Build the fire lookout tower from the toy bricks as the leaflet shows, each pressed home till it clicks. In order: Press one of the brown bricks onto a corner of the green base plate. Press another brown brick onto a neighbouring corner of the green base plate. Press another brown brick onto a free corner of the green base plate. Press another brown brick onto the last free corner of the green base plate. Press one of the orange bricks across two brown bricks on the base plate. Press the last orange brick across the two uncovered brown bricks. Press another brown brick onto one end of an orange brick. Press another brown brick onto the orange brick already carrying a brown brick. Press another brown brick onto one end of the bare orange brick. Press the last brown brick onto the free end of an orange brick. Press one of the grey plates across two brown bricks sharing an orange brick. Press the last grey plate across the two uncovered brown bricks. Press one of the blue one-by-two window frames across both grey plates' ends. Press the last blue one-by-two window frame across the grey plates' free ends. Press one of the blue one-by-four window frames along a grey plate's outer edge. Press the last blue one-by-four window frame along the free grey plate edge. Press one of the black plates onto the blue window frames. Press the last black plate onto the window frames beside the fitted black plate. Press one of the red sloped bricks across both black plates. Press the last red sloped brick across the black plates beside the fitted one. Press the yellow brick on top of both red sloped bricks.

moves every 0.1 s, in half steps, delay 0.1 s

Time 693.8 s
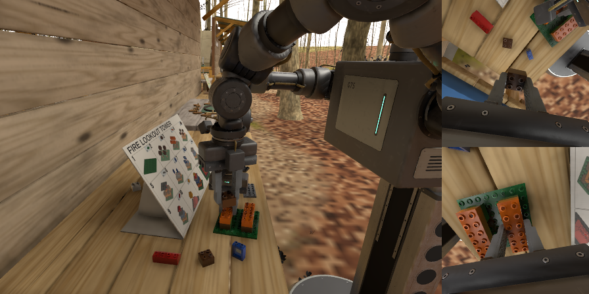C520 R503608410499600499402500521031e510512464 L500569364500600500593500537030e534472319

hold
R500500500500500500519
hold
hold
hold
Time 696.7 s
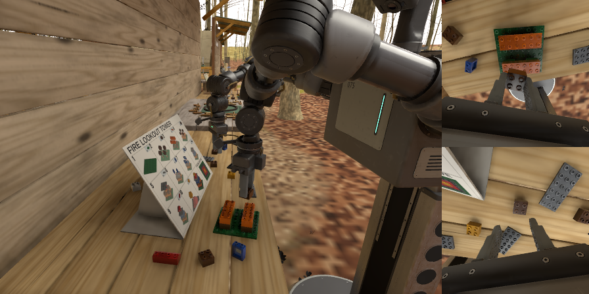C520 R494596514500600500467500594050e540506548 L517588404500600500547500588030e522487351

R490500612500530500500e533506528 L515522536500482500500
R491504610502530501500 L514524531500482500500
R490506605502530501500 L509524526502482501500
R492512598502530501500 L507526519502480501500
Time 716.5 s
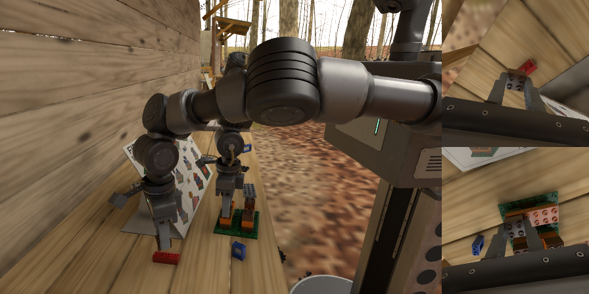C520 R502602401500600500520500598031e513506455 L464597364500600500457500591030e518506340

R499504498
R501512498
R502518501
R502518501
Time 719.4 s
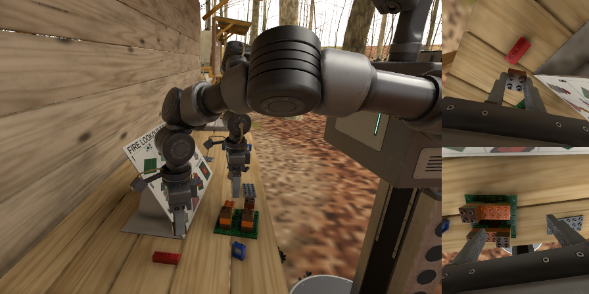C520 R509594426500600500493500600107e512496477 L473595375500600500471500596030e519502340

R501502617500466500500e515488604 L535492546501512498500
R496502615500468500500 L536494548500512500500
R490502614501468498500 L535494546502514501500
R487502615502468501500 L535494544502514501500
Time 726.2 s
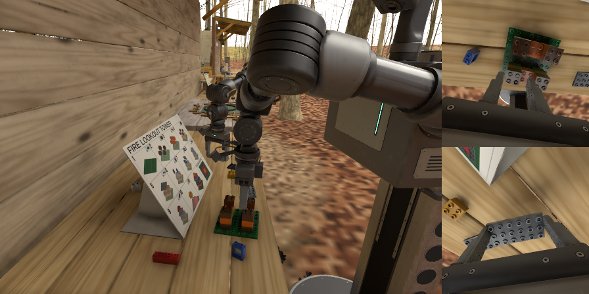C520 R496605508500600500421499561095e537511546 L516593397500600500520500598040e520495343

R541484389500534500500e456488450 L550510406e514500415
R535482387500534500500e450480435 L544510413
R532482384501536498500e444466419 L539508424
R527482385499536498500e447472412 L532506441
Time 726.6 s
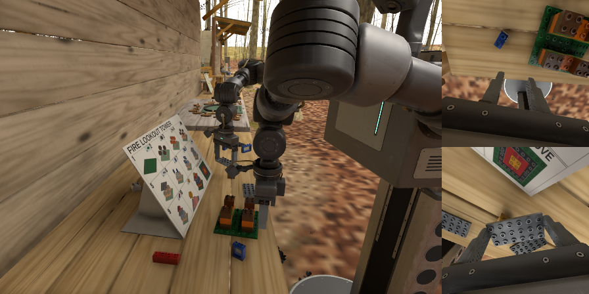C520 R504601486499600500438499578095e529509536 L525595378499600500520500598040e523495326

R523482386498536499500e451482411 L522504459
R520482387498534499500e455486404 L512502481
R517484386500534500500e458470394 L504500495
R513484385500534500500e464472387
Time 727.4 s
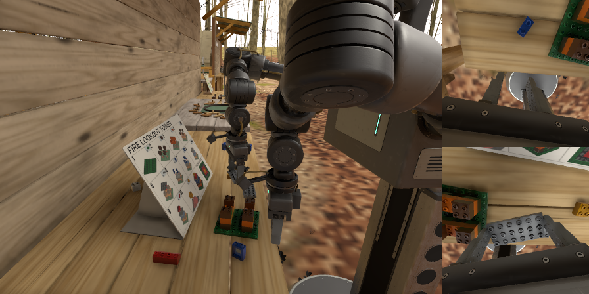C520 R511594439500600500482500598095e512500494 L530596369500600500520500598040e525495317

R478490389500534500500
R471498398498534501500e502502401
R471508414498532501500e507496410
R478524446499526502500e505506439
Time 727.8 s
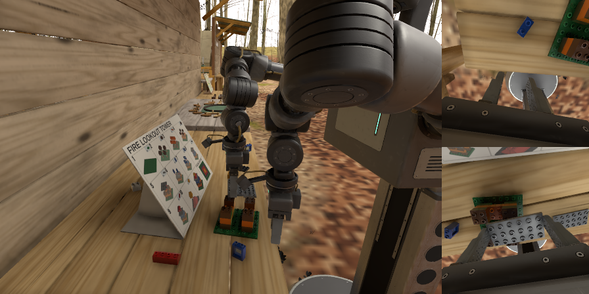C520 R507592417501600501506499600095e511500472 L530596369500600500520500598040e525495317

R488530471499518502500e501518467
R495522490
hold
R501500502500500500500
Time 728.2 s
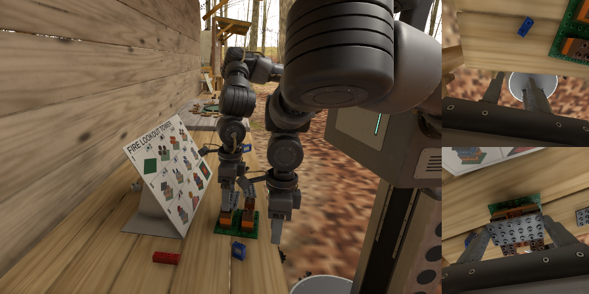C520 R504597409500600500520500598095e512502464 L530596369500600500520500598040e525495317

hold
hold
hold
R499502502
R499506502499500498500
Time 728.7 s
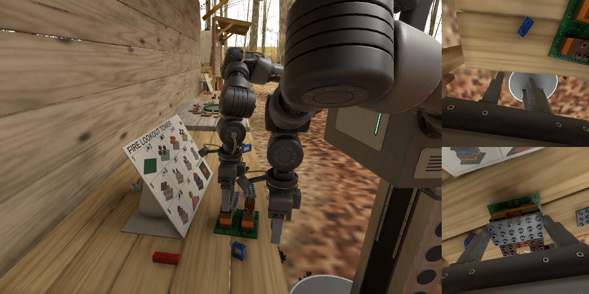C520 R504597409500600500520500598095e512502464 L530596369500600500520500598040e525495317

R500510500
R500510500
R501508498
R502504499
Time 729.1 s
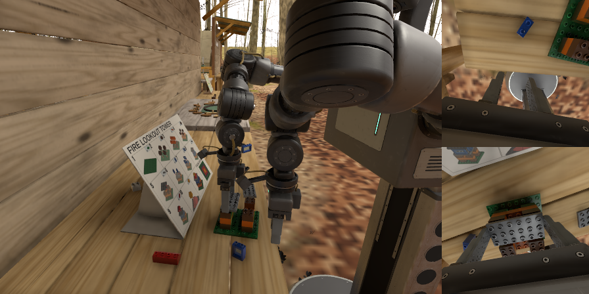C520 R504599409501600500520500598095e511504464 L530596369500600500520500598040e525495317

hold
R503500503
R499500504
R497502503
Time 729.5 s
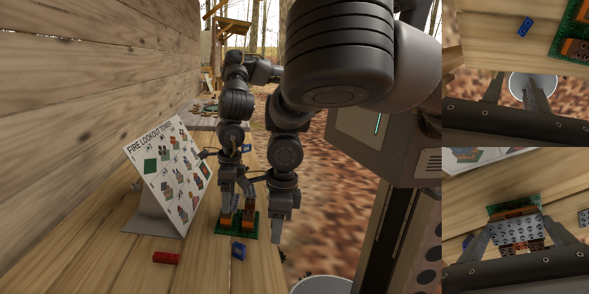C520 R504599409501600500520500598095e511504464 L530596369500600500520500598040e525495317

R496502499
R497504497
R499514498
R502526499
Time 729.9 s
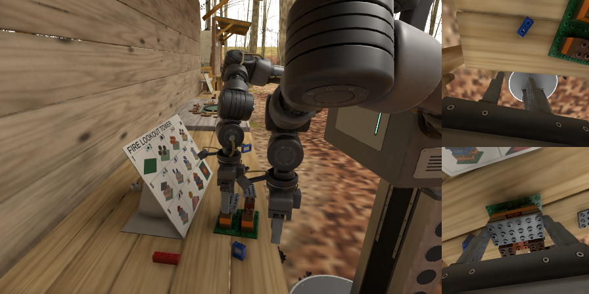C520 R504599409501600500520500598095e511504464 L530596369500600500520500598040e525495317

R502526501
hold
R502512501
R502504501
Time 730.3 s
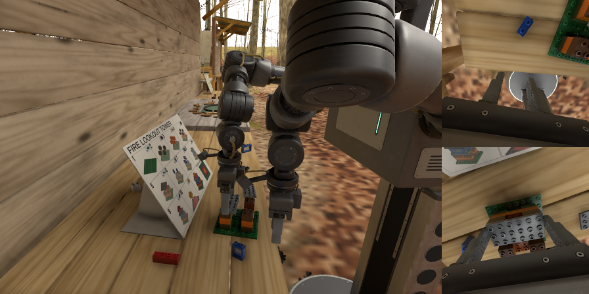C520 R503600409500600500520500598095e511505464 L531596369500600500520500598040e525495317

hold
hold
hold
R500500500500500500500
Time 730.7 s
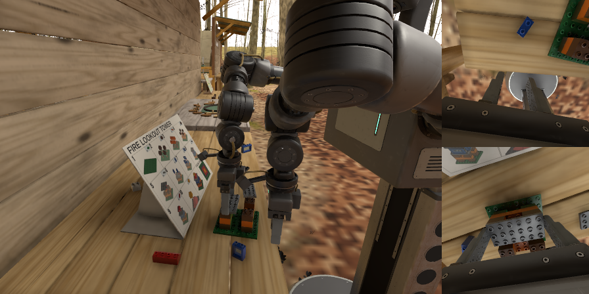C520 R504600409500600500520500598095e511505464 L530596369500600500520500598040e525495317

hold
hold
hold
R500500500500500500515 L500500500500500500493
hold
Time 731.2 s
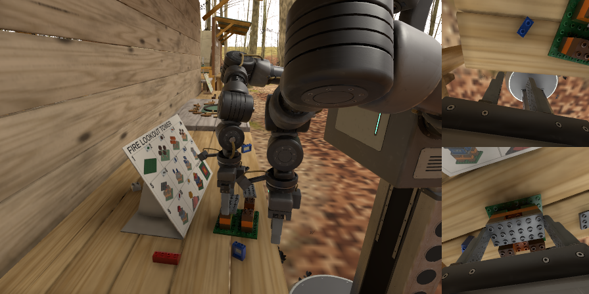C520 R504600409500600500520500598095e511505464 L530596369500600500520500598040e525495317

hold
hold
R502490501 L498500501500502500500
R502466501500498500500 L491498502500508500500
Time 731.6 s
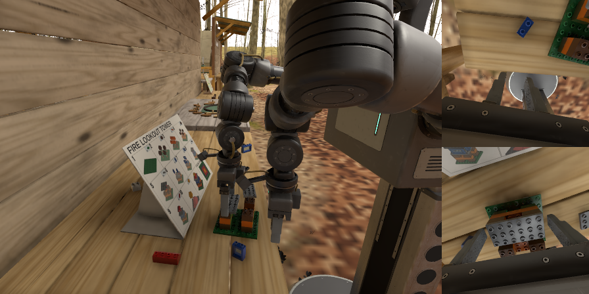C520 R504600409500600500520500598110e511505464 L530596369500600500520500598033e525495317

R508450515500496500500 L482498503500514500500
R524452547500494500500 L476496505502518501500
R540468576500494500500 L469496508500518500500
R547488595500492500500 L464496508500516500500
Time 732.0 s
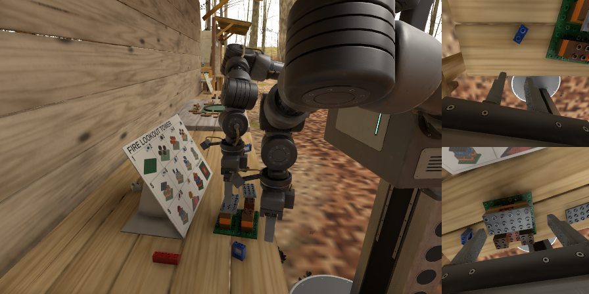C520 R507592415500600500517500599110e512499469 L526596369500600501529499596033e525495317

R549502602500492500500 L460498509500516500500
R551508602501492498500e507494592 L458500507500516500500
R554508601501492498500 L458502507500516500500
R554508601502492499500 L461504505500518500500
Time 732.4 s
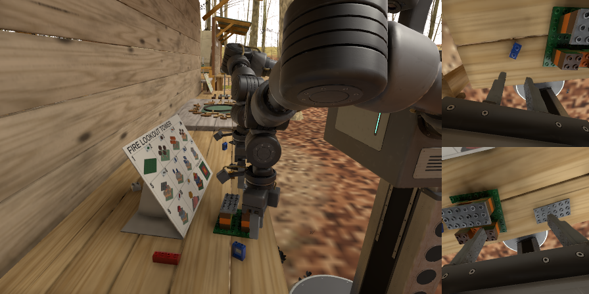C520 R517592435500600500511501599110e512497488 L518595371500600500540500592033e525495318

R549516596502492501500 L467506507500518500500
R542532583500492500500 L471510506499516502500
R532546561500492500500 L476514503499514502500
R517550534501494498500 L483522501500512500500
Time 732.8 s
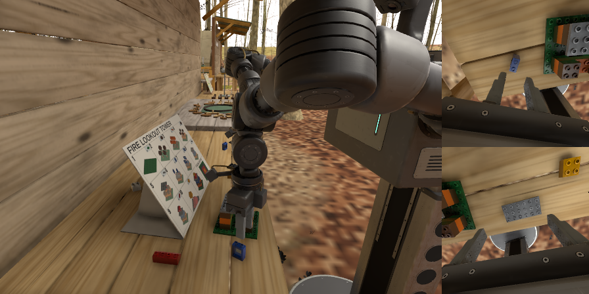C520 R526596453500600499506501600110e515499505 L511597372500600500551500586033e524496321

R506544514502496499500 L488522499500508500500
R501526502 L496514499
L498504499502502501500
hold
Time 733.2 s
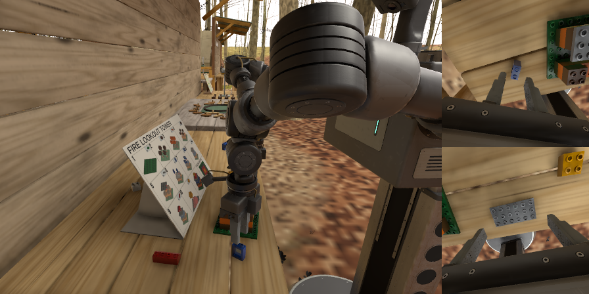C520 R528604456500600500503500600110e514507508 L509600373500600500555500584033e523499322

hold
R501518498 L500520500
R501538498 L500542500
R501550498e495540494 L500556500e490536514
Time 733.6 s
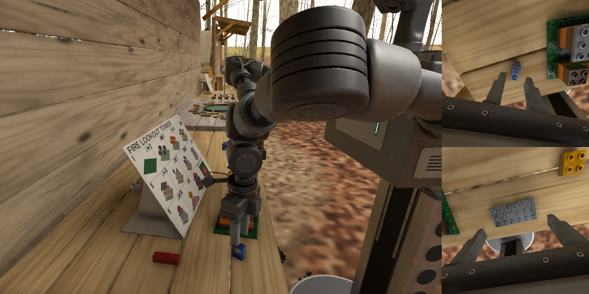C520 R528606456500600501503499600110e514508508 L509603373500600501555499583033e523500322

R501548498e495538494 L499554502500502500500
R500538500e497532495 L502544501
R502528501e498524499 L502532499e497518503
R500514500e502510501 L501516498e498512501
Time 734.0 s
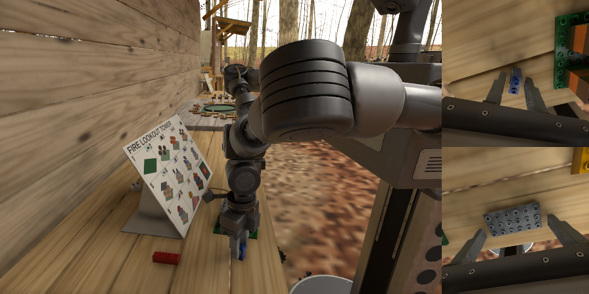C520 R528615456500600501503499600110e513516507 L509613373501600501556499583033e521507324

Le498508499
hold
hold
hold
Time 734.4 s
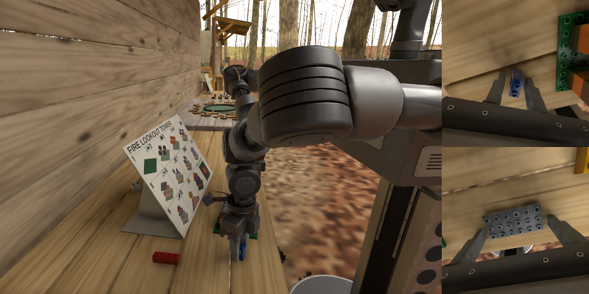C520 R528616456500600500503500600110e513517506 L509614373500600501556499583033e520509324

R500500500500500500460 L500500500499500502466
R500500500500500500460
R500500500500500500460
hold
R500500500500500500460
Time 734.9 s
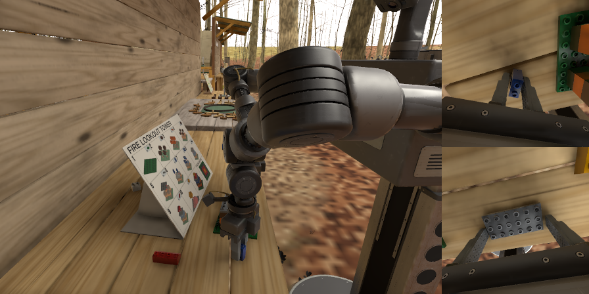C520 R528616456500600500503500600096e513517506 L509614373499600500556500583015e520509324

R500500500500500500490
R500486500500500500490 L500488500
R501462498500500500490 L498466501
R498440487499502502500 L482446497
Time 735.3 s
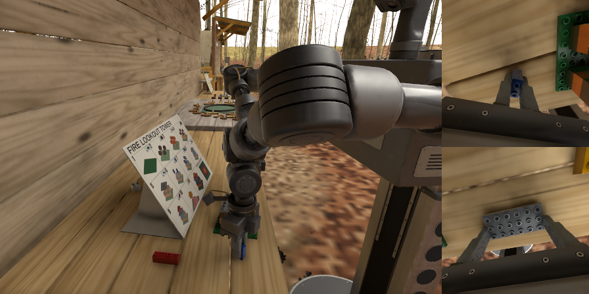C520 R528614456500600500503500600095e513516506 L509613373500600500556500583015e521509324

R496424470498506499500 L459436490
R491426445500508500500 L439436486
R487440423500506500500 L428440483
R484454406500506500500e490456412 L425444484
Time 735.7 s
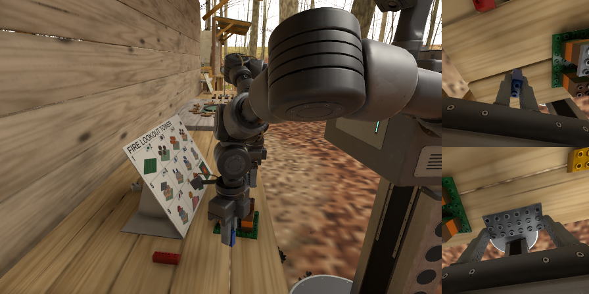C520 R527600448499600500507500600095e513505503 L501600371500600500556500583015e522500323

R482460403500506500500 L432450484
R483460401500508500500 L443456488
R485458402500508500500 L455464491
R482462403498506499500 L473478494
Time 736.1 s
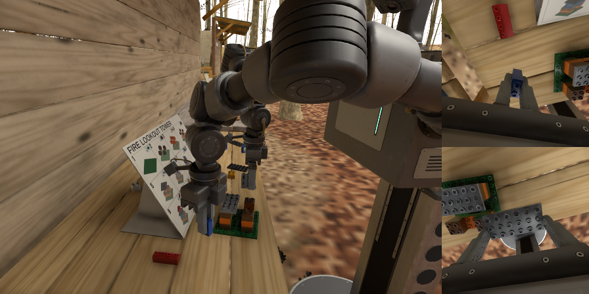C520 R523592429500600500512500599095e512498484 L488591368500600500556500583015e523495324

R482464403498506499500 L487490496
R484484412500506500500
R489518432499508502500
R492544456499506502500e499532452
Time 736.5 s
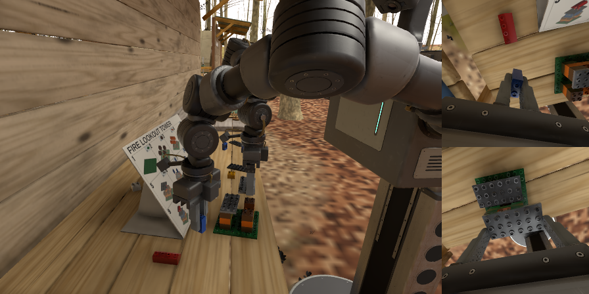C520 R520587410500600501516499599095e513494468 L485589367500600500556500583015e523493326

R495550480498504501500e497534476
R499538496500502500500e497524489
R502518501500502500500
R502504501
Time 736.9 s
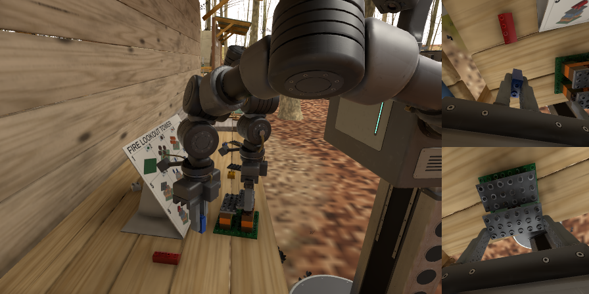C520 R519595406500600500519500598095e512500461 L485589367500600500556500583015e523493326

hold
hold
R502500501
R502502499501500498500
R503510497
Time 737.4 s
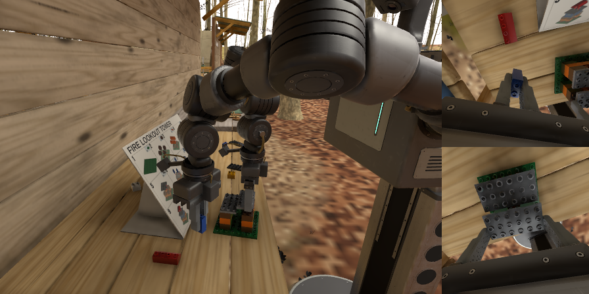C520 R519595406500600500519500598095e512501461 L485589367500600500556500583015e523493326

R502516499
R500518500
R498514501
R498508501
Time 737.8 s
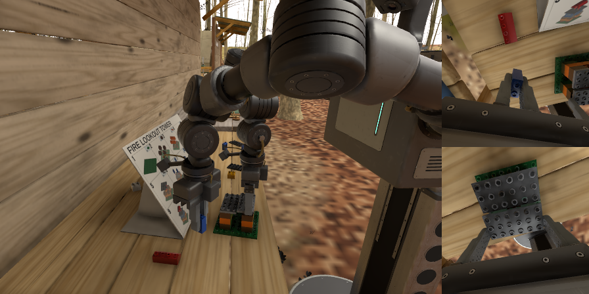C520 R519598406501600500519499598095e512503460 L485589367500600500556500583015e523493326

hold
R499500502
R501500502
R500500500
R501500498
R499502498
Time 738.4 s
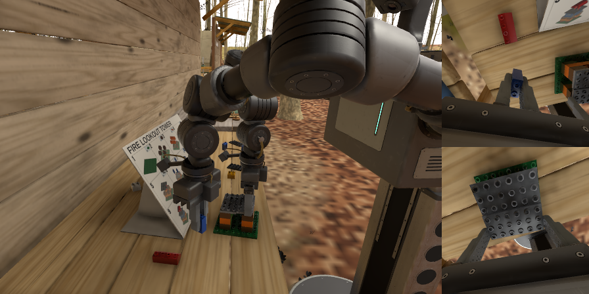C520 R519599406501600500519500598095e512504460 L485589367500600500556500583015e523493326

R499504498
R500514500
R502524501
R502524501
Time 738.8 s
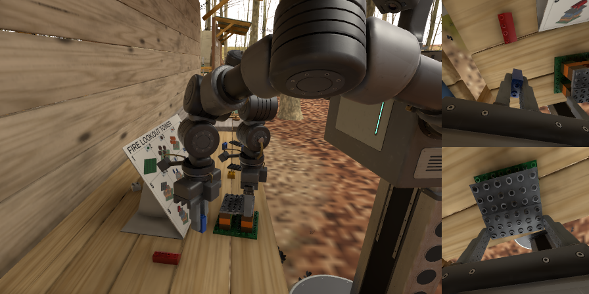C520 R519599406500600500520500598095e512504460 L485589367499600500556500583015e523493326

hold
R501510502
R501502502
hold
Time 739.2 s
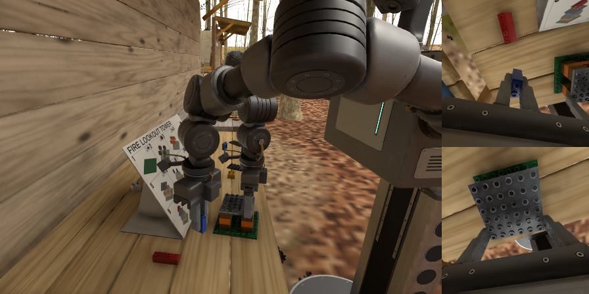C520 R519600406500600500520500598095e512505460 L485589367499600500556500583015e523493326

L499498502
Le500492506
hold
hold
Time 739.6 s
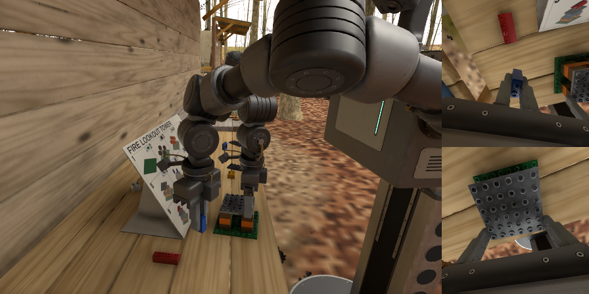C520 R519600406500600500519500598095e512505460 L485589367500600500556500583015e523493326

hold
R500502500500500500510
hold
hold
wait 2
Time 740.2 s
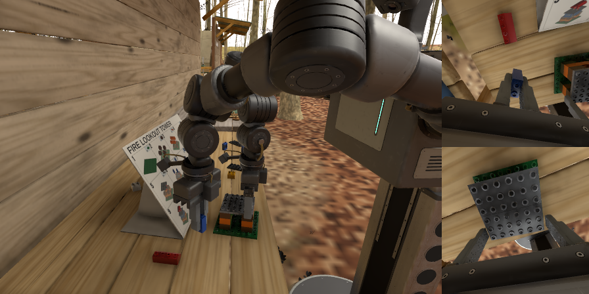C520 R519601406500600500519500598105e512505460 L485589368500600500556500583015e523492326

hold
R501484502 L503500503500498500500
R501458504500502500500 L505500510500496500500
R496446528500504500500 L510498517500494500500
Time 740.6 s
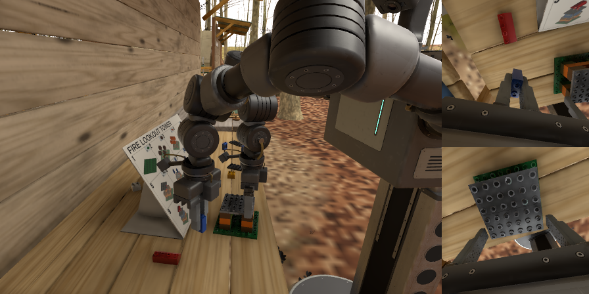C520 R519599406500600500519500598105e512505460 L485589368500600500555500583015e523492326

R494452565500506500500 L512498522500492500500
R492470600500506500500e497470597 L515498527500492500500
R490486614500506500500e499480610 L518498532500492500500
R489496616500508500500e504488616 L520498533498492499500
